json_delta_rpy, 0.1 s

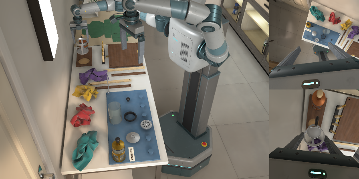R 481 -745 228, 0 1 -100, -89 45 0, 93. L 584 141 647, 0 0 -100, 0 -100 0, 128. Base. Camera 1169 1035 1377, -41 -62 -67, -83 56 -1

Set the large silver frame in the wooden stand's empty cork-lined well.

{"right": {"position": {"x": -1.2, "y": -4.5, "z": -18.9}, "grip": 0.67}}
